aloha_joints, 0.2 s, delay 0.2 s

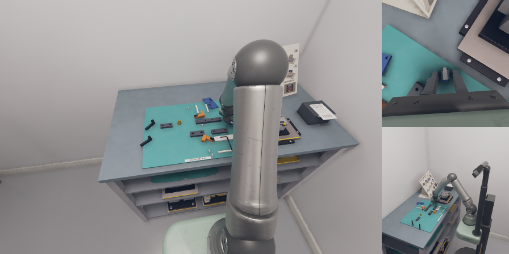R joints 7 33 -6 112 -38 21 75, 562 -169 26, 25 -33 -91, -79 -61 0, 33. Torso joints 531. Base. Head -9 49. Camera 10 138 660, 65 -10 -75, -15 -99 0
[0.121, 0.571, -0.102, 1.956, -0.658, 0.360, 1.305, 0.30, 0.531, 0.000, 0.000, 0.000, -0.152, 0.850]

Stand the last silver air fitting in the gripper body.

[0.120, 0.574, -0.105, 1.956, -0.659, 0.356, 1.307, 0.00, 0.531, 0.000, 0.000, 0.000, -0.154, 0.849]
